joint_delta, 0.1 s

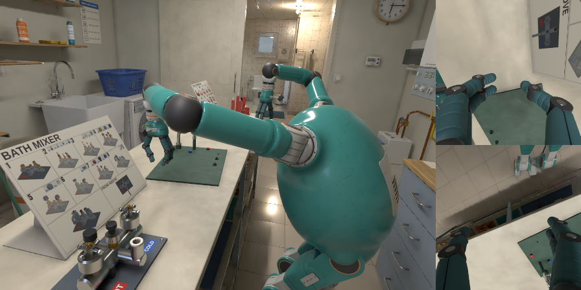R joints 138 93 -81 130 123 -96 -20, 345 -238 201, 0 -1 -100, 4 100 -1, 126, tips 0 -75 146, 12 74 147, -12 74 147. L joints 126 86 -93 97 -70 92 43, 498 334 131, -6 0 -100, 99 11 -6, 40, tips 0 29 145, 12 -28 146, -12 -28 147. Torso joints 401. Base. Camera -151 974 501, 50 -80 -33, -84 -54 5

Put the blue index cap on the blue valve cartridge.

R499500499500500501499500 L505410496453512482624501t500500500i500501500m500500500 B500500500
